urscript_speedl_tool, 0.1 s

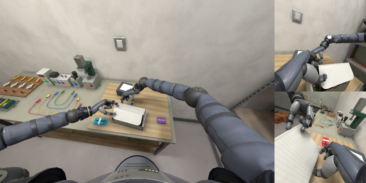R -80 595 396, -12 93 -36, -96 -1 27, 36, tips 15 12 124, 15 82 126, 6 43 74, -10 41 66, -21 39 59. L -139 510 298, 85 53 -8, -26 28 -92, 23, tips 17 -20 125, 15 -73 126, 7 -43 74, -10 -40 66, -21 -39 60. Base. Head 0 49. Camera 684, 0 75 66, 100 0 0

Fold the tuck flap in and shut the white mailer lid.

speedl(in_tool([0.000, 0.000, 0.000, 0.00, 0.00, 0.00]), a=5) # right
rq_move(158) # right
set_thumb([0.000, 0.000, 0.000]) # right
set_index([0.000, 0.000, 0.000]) # right
set_middle([0.000, 0.000, 0.000]) # right
set_ring([0.000, 0.000, 0.000]) # right
set_little([0.000, 0.000, 0.000]) # right
speedl(in_tool([-0.017, 0.014, 0.014, 0.37, 0.02, 0.58]), a=5) # left
rq_move(196) # left
set_thumb([0.000, 0.000, 0.000]) # left
set_index([0.000, 0.000, 0.000]) # left
set_middle([0.000, 0.000, 0.000]) # left
set_ring([0.000, 0.000, 0.000]) # left
set_little([0.000, 0.000, 0.000]) # left
set_base([0.000, 0.000, 0.00])
set_head([0.00, 0.00])
